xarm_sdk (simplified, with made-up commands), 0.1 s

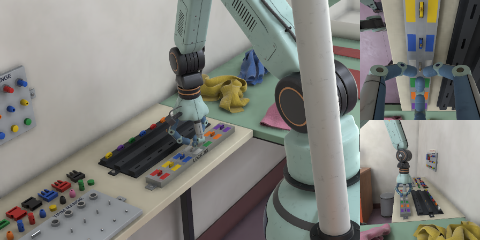R 338 -266 36, 0 0 -100, 69 -72 0, 12, tips 0 -14 133, 12 7 132, -12 7 132. Base. Camera -176 1067 855, 34 -82 -46, -94 -34 -7
arm.set_servo_cartesian([338.2, -265.5, 36.2, 179.7, 0.1, 43.8])
arm.set_gripper_position(75)
arm.move_thumb(0.0, -14.3, 132.7)
arm.move_index(12.3, 7.5, 132.3)
arm.move_middle(-12.1, 7.0, 132.1)
base.move(0.0, 0.0, 0.0)

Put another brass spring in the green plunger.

arm.set_servo_cartesian([348.2, -273.3, 42.7, 179.8, 0.1, 43.8])
arm.move_thumb(0.0, -14.3, 132.8)
arm.move_index(12.0, 7.4, 132.2)
arm.move_middle(-12.1, 7.2, 132.2)
base.move(-0.1, 0.0, 0.0)
